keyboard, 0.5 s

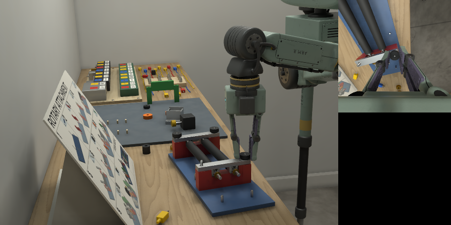R 153 394 993, 0 100 0, 100 0 -4, 22. Base. Camera 483, -1 29 96, 100 5 0

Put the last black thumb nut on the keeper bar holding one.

> z12
